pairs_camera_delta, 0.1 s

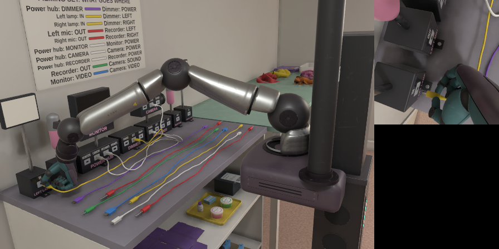R -446 206 1038, -72 69 -3, 42 46 78, 1, tips 17 35 106, 19 56 108, 7 45 63, -10 43 55, -22 42 51. Base. Camera 519, -5 -95 -30

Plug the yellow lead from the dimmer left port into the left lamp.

position x=-4 y=-1 z=+4 rotation rx=+2.4 ry=+2.0 rz=+0.0 grip=-1 thumb thumb_x=+0 thumb_y=+5 thumb_z=-3 index index_x=+1 index_y=-5 index_z=-3 middle middle_x=+0 middle_y=+0 middle_z=+0 ring ring_x=+0 ring_y=+0 ring_z=+0 little little_x=+0 little_y=+0 little_z=+0
